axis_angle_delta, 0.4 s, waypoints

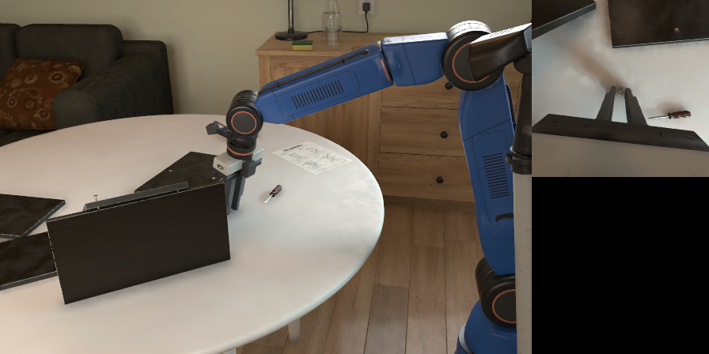R 751 413 755, 26 10 -96, 35 -94 0, 22. Camera -438 980 1457, 79 -45 -43, -51 -86 -4

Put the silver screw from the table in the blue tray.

position: 0.0 0.0 0.0; rotation: -0.04 0.09 1.00 0.5; gripper: 1.9
